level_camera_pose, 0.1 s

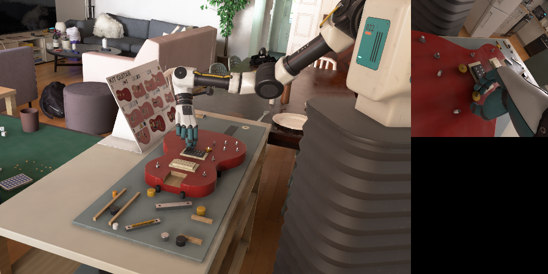R -14 536 1172, -1 100 0, 28 1 -96, 26, tips 15 26 124, 24 68 125, 6 65 125, -10 40 66, -21 39 59. Base. Camera 604, 3 40 92, 100 -9 0
R497634543499600500528501404026t500500500i500500500m500500500r500500500l500500500 B500500500

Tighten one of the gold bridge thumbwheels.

R497634543500600500532500405027t499500500m500503501r500500499l500500499
